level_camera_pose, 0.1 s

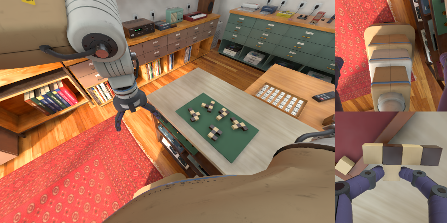R 603 509 153, 0 100 1, -96 0 28, 16, tips 0 -16 145, 0 17 146. L -110 347 222, 0 100 0, 93 0 36, 126, tips 0 75 146, 0 -74 147. Base. Camera 582, -1 79 61, 100 1 0
R651627288500600501404500528016t500500500i500500500 L473587306500600500593500536126t500500500i500500500 B500500500

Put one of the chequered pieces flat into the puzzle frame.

R658627279501600500412501547002t500527486i500462477
